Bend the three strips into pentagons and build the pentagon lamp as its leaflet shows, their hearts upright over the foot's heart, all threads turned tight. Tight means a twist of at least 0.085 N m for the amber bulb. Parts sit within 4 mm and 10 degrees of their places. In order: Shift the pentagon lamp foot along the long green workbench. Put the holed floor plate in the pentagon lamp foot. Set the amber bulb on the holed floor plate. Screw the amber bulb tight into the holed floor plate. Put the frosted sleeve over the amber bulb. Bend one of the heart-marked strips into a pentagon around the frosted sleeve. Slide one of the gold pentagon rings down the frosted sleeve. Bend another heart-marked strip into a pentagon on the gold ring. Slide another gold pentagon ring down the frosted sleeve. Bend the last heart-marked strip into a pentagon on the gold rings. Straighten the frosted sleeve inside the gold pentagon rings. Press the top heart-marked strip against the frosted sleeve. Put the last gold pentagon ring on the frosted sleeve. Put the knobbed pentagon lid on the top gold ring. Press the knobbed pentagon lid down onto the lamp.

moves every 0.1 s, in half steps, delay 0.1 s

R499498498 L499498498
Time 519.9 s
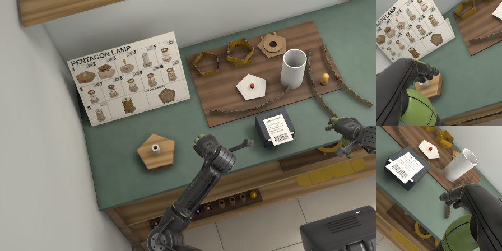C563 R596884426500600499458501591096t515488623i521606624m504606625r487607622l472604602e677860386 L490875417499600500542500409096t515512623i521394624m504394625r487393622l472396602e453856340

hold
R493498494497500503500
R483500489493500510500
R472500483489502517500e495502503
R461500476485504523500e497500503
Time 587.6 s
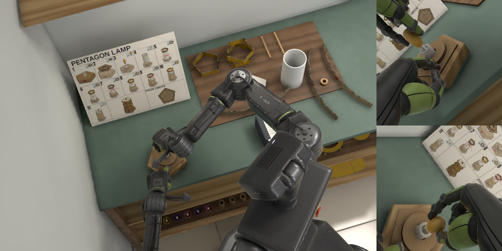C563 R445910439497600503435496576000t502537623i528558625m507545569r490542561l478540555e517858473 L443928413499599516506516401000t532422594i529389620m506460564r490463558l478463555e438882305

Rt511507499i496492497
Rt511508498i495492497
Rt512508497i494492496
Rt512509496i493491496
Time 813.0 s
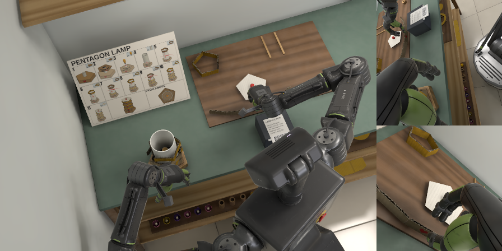C563 R532921487497599510475490596024t515528624i523566625m506567626r490540566l479539559e613856475 L456873387483598488421479442096t515510624i524397625m507397625r490460566l479461559e422849315

L499500496
hold
hold
hold
R501520498502500499500
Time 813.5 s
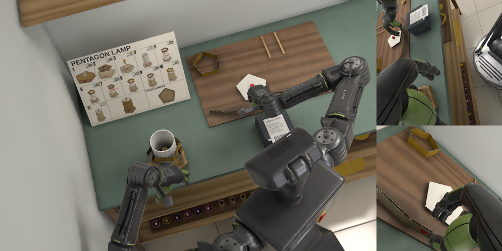C563 R531921488497599510475490596024t515528624i523566625m506567626r490540566l479539559e612856475 L456873387483598488421479442096t515510624i524397625m507397625r490460566l479461559e422849315

R498542499t500505500i500495500m500494500
R498542501
R500530500t500505500i500495500m500494500
R501514498t500505500i500495500m500494500
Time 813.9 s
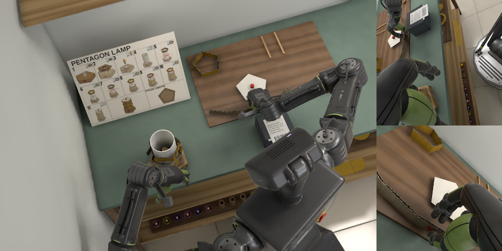C563 R531929488498599510475489596015t515531624i523562625m506562626r490540566l479539559e610860476 L456873387483598488421479442096t515510624i524397625m507397625r490460566l479461559e422849315

Rt500504500i500495500m500494500
Rt500504500i500495500m500494500
R502498499t500505500i500494500m500494500
Rt500505500i500495500m500495500
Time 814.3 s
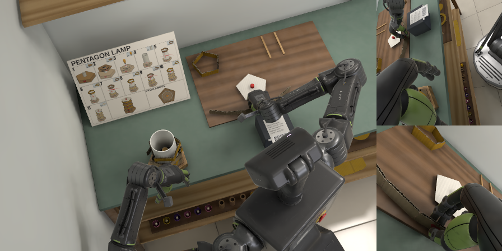C563 R531930488498599511475489596003t515537625i524556626m506554626r490540566l479539559e610860476 L456873387483598488421479442096t515510624i524397625m507397625r490460566l479461559e422849315

Rt500501500i500496500m500498499
R501498498500498500500t500506497i499498498m499496497r500500499
Rt501513495i499495497m499493496r500500497l500500498
Rt502518493i498494497m499492496
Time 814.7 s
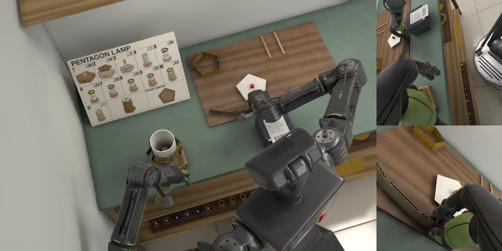C563 R531930488498599510474489596001t515537624i523553625m506553625r490540565l479539559e610860476 L456873387483598488421479442096t515510624i524397625m507397625r490460566l479461559e422849315

Rr500500497l501500497
Ri498493497r500500497 Lt501500500i500501501
Ri499492497m500492496l501501498 Lt517490502i501493498m500496500r500500501
Rr500500497l500500498 Lt546465497i502480490m499485498r500500517l501502505
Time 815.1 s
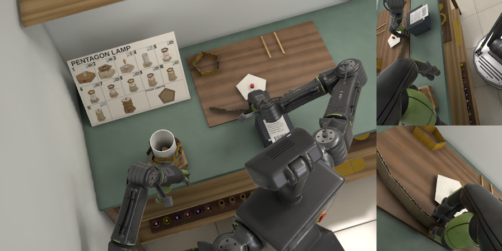C563 R531930488498599510474489596000t515539624i523554625m506552625r490540561l479540556e610860476 L456873387483598488421479442096t518508624i524396625m507396625r490460566l479461559e422849315

Lt559435480i502471483m499470493r497473548l497493529
Rt501516494r500500497l500500498 Lt540415460i502468475m498462484r491422546l487460544
Lt500419454m498471484r493403518l478424525
Rr500501498l500501498 Li501487487m499485489r496424488l482428502
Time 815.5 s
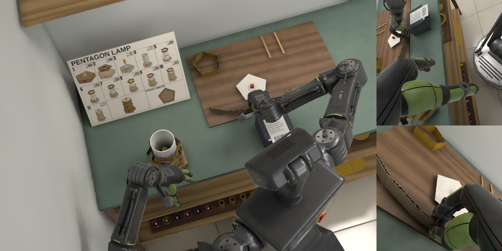C563 R531930488498599510474489596000t516539624i524553625m507552625r490540559l479540554e610860476 L456873387483598488421479442057t579436599i526366607m505361615r484413621l470443599e422849315

Lt483477486i500496496m500491491r500467482l492461489
Lt490493497i501499499m500503502r500490491l499490493
Rr499501499l500501499 Lt494505508i502509508m500549520r501522513l500505503
Lt488513515i503516513m500598501r505577512l508541511
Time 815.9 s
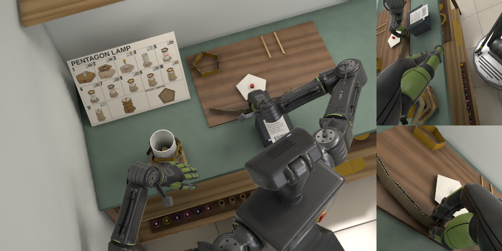C563 R531930488498599510474489596000t516539624i524553625m507552625r490541557l479541552e610860476 L456873387483598488421479442028t559399577i527360601m505354609r482360602l458386593e422849315

Lt480519516i502522516m501598459r507601475l518574490
Rr500502499 Lt479517510i501517510m502559442r506575441l518568459
Li500511506l516535454
Lt494504501i500509504l506505472
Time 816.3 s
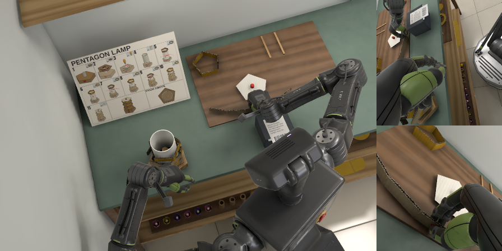C563 R531930488498599510474489596000t516539624i524553625m507552625r490542556l478542551e610860476 L456873387483598488421479442000t536418594i529383618m506460575r490464573l478463573e422849315

Lt499502500m500500493
R501494498 L506496500l500500497
R499474498500494500500 L530488511t500502500r500499499
R495450494500484500500 L556480521l500500498
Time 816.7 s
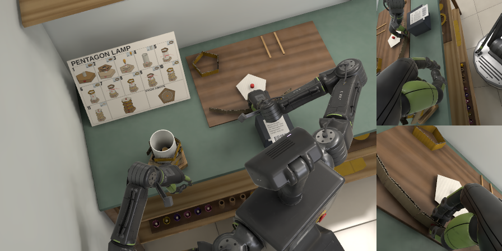C563 R531929488498599510473489596000t516539624i524553625m507552625r490543556l478542551e611859476 L457873387483598488421479442000t533421594i529390621m506460565r490463559l478463557e422848317

R484430483500466500500 L573478528t499501500l500500498
R469418470500450500500 L580478532
R456420458500442500500e516466496 L582484533l500499499e499476581
R448426451500440500500e506478500 L579492530e506478577
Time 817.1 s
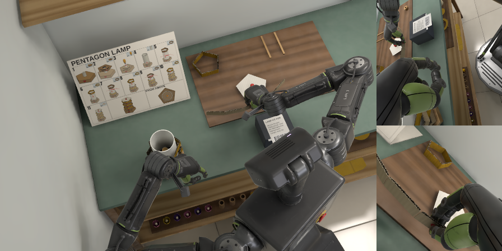C563 R524912482494599509442489581000t516539624i524553625m507552625r490543556l478542551e616852474 L475868395483598488421479442000t533422594i529390621m506460564r490462558l478463555e421844333

R443432448500442500500e489480507 L562508523501500498500e508492559
R439436445500442500500 L542520514
R437436444500440500500 L522514504
R436440441500440500500
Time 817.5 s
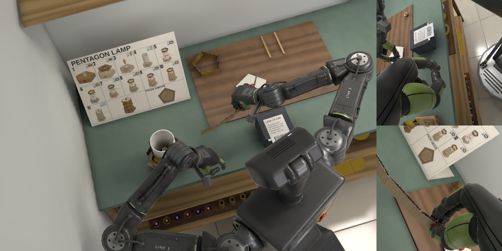C563 R513900472491599506416489552000t516539624i524553625m507552625r490543556l478542551e611848477 L485871399483598488421479442000t533422594i529390621m506460564r490462558l478462555e422844343

R436442441499442502500 L501498496
R435444439498442501500
R434444441500440500500
R434446441500440500500e424472517
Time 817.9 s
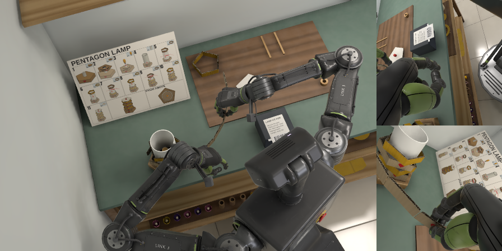C563 R499887459489599501401489511000t516539624i524553625m507552625r490543556l478542551e599844481 L485871399483598488421480442000t533422594i529390621m506460564r490462558l478462555e422844343

R435450439500442500500
R436454441500444500500
R444460448500452500500
R458468458499462502500
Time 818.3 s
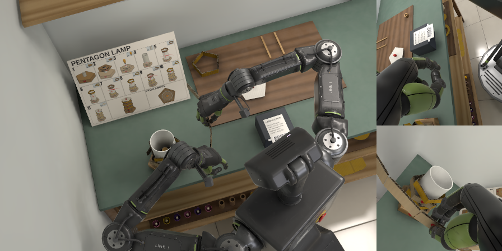C563 R484877447490599497406490468000t516539624i524553625m507552625r490543556l478542551e580840483 L485871399484598488421480442000t533422594i529390621m506460564r490462558l478462555e422844343

R478482477499478502500
R494494492
R502498499
hold
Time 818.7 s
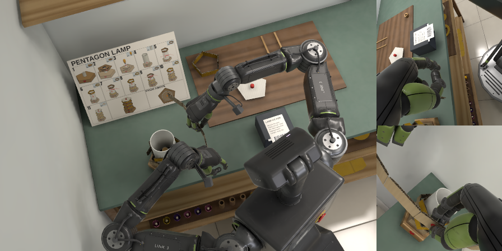C563 R480874442490599495411489456000t516539624i524553625m507552625r490543556l478542551e575840483 L485871399484598488421480442000t533422594i529390621m506460564r490462558l478462555e422844343

hold
hold
L500500500
R502500501 L500500500
hold
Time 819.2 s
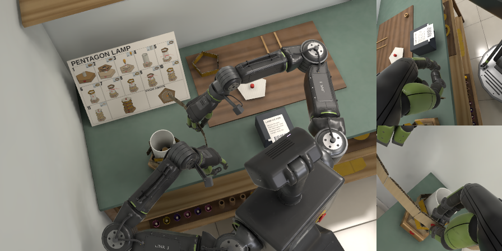C563 R480874443490599495411489456000t516539624i524553625m507552625r490543556l478542551e576840483 L485871399484598488421480442000t533422594i529390621m506460564r490462558l478462555e422844343

hold
hold
L466496494500508500500
L431494492498512501500
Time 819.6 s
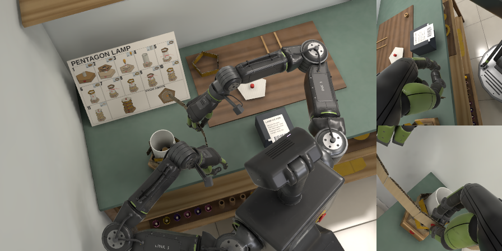C563 R480874443490599495411489456000t516539624i524553625m507552625r490543556l478542551e576840483 L480871399483598488419479445000t533422594i529390621m506460564r490462558l478462555e422845341

L427494493498508499500
L437496494500504500500
L433498501
L424498509
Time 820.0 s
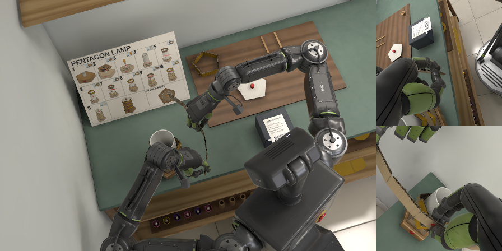C563 R480874443490599495411489456000t516539624i524553625m507552625r490543556l478542551e576840483 L467870398483598488418479447000t533422594i529390621m506460564r490462558l478462555e421847333

L423498519e498500485
L426500530
L429500542
L437500550
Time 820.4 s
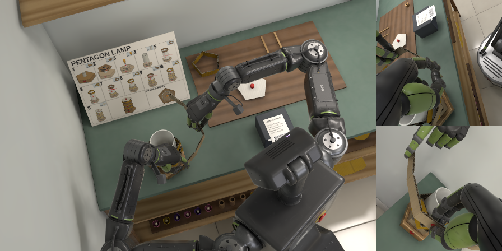C563 R480874443490599495411489456000t516539624i524553625m507552625r490543556l478542551e576840483 L450870405483598488418479447000t533422594i529390621m506460564r490462558l478462555e421847333

L445498559
L454498566
L465498569
L472498573
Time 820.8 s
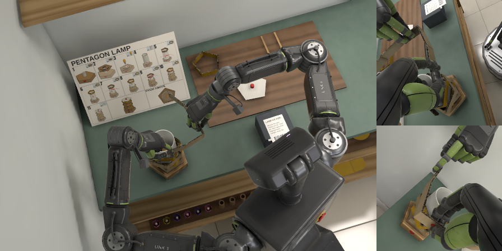C563 R480874443490599495411489456000t516539624i524553625m507552625r490543556l478542551e576840483 L438871421483598488418479447000t533422594i529390621m506460564r490462558l478462555e423847346

Re498498499 L484500575504500501500e520484566
L496500572
L510500565504498499500
L525500557506498495500
